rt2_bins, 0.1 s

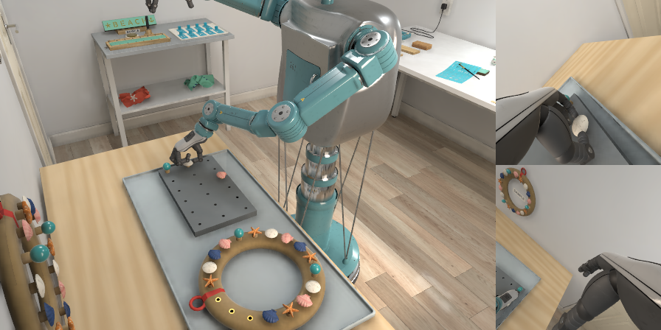R 490 -170 534, 0 -1 -100, 100 0 0, 96, tips 15 -12 123, 21 106 124, 4 106 125. L 522 -71 31, 2 0 -100, -100 8 -2, 18, tips 16 -22 106, 17 -68 107, 6 -44 72. Base. Camera 838 1033 820, -37 -73 -57, -89 45 0

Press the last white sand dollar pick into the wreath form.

0 128 128 128 128 128 128 0 128 128 128 128 128 128 128 128 128 128 128 128 128 128 128 217 128 128 128 128 128 128 128 128 127 128 128 128
